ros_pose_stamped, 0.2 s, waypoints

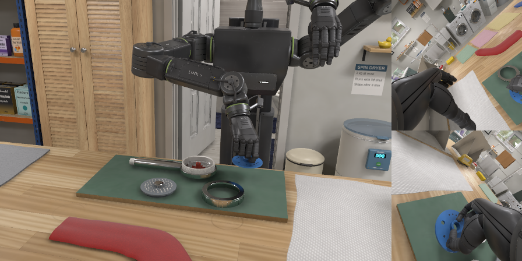R 551 17 62, -1 0 -100, 91 41 -1, 11, tips 15 23 91, 15 54 92, 5 38 53, -9 34 47, -18 35 43. L 548 155 334, 0 0 -100, -100 0 0, 81, tips 13 10 103, 18 -89 104, 3 -90 105, -11 -90 102, -24 -88 86. Camera 1423 20 446, -93 -15 -33, -17 99 2
right_pose: {position: {x: 0.5509, y: 0.0171, z: 0.0617}, orientation: {x: -0.543, y: -0.839, z: 0.003, w: 0.002}}
right_gripper: {position: 0.0105}
right_thumb: {thumb_x: 0.0150, thumb_y: 0.0228, thumb_z: 0.0907}
right_index: {index_x: 0.0149, index_y: 0.0540, index_z: 0.0917}
right_middle: {middle_x: 0.0054, middle_y: 0.0378, middle_z: 0.0528}
right_ring: {ring_x: -0.0086, ring_y: 0.0344, ring_z: 0.0475}
right_little: {little_x: -0.0182, little_y: 0.0349, little_z: 0.0428}
left_pose: {position: {x: 0.5476, y: 0.1550, z: 0.3342}, orientation: {x: 0.707, y: -0.707, z: -0.001, w: 0.001}}
left_gripper: {position: 0.0806}
left_thumb: {thumb_x: 0.0126, thumb_y: 0.0103, thumb_z: 0.1033}
left_index: {index_x: 0.0177, index_y: -0.0890, index_z: 0.1043}
left_middle: {middle_x: 0.0034, middle_y: -0.0895, middle_z: 0.1052}
left_ring: {ring_x: -0.0105, ring_y: -0.0901, ring_z: 0.1021}
left_little: {little_x: -0.0237, little_y: -0.0879, little_z: 0.0857}

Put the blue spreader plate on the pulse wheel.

right_pose: {position: {x: 0.5488, y: -0.0428, z: 0.0610}, orientation: {x: -0.694, y: -0.720, z: 0.002, w: -0.002}}
right_gripper: {position: 0.0000}
right_thumb: {thumb_x: 0.0151, thumb_y: 0.0305, thumb_z: 0.0881}
right_index: {index_x: 0.0167, index_y: 0.0453, index_z: 0.0880}
right_ring: {ring_x: -0.0086, ring_y: 0.0352, ring_z: 0.0467}
right_little: {little_x: -0.0178, little_y: 0.0349, little_z: 0.0427}
left_pose: {position: {x: 0.5477, y: 0.1543, z: 0.3341}, orientation: {x: 0.707, y: -0.707, z: 0.000, w: 0.000}}
